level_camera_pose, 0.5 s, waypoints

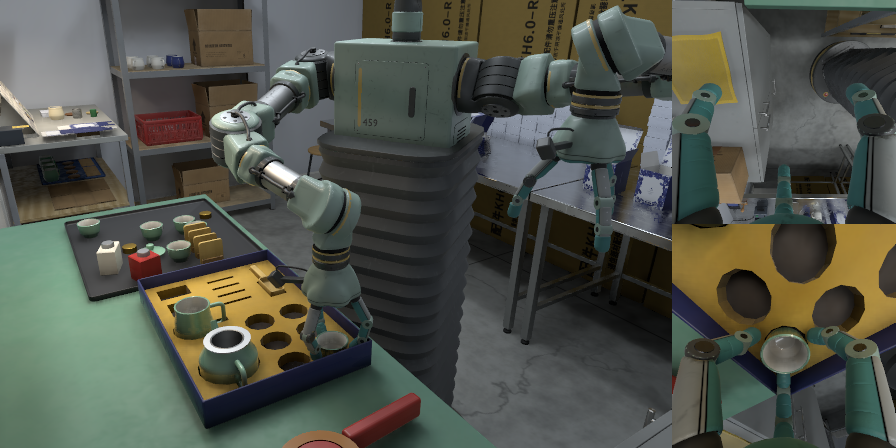R -6 517 742, 0 100 0, 59 0 81, 60, tips 0 -38 147, 33 19 146, -34 19 146. L 344 276 702, 0 100 0, -88 0 47, 142, tips 0 82 147, 71 -41 147, -71 -41 147. Base. Camera 1456, 0 38 93, 100 0 0
R498629435500600500559500581060t500500500i500500500m500500500 L586569425500600500412500547142t500500500i500500500m500500500 B500500500

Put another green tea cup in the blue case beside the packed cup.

R491618444500600500559500581063m498502500
